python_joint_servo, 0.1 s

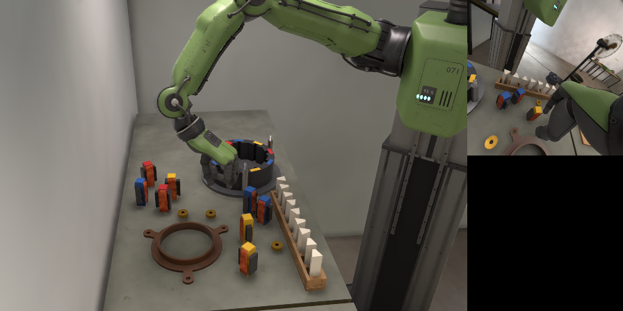R joints -56 137 79 68 41, 448 -363 161, -2 0 -100, -32 95 0, 17, tips 15 24 125, 15 69 125, 7 44 74, -10 40 66. Torso joints 737. Base. Camera 1137 123 725, -72 -47 -50, -56 83 2
arm.servo_j([-0.973, 2.398, 1.375, 1.190, 0.712])
arm.gripper.move(0.017)
arm.move_thumb(0.015, 0.024, 0.125)
arm.move_index(0.015, 0.069, 0.125)
arm.move_middle(0.007, 0.044, 0.074)
arm.move_ring(-0.010, 0.040, 0.066)
torso.move(0.737)
base.move(0.000, 0.000, 0.000)

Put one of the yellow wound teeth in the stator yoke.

arm.servo_j([-0.971, 2.398, 1.377, 1.188, 0.712])
arm.move_index(0.015, 0.070, 0.125)
arm.move_middle(0.006, 0.044, 0.074)
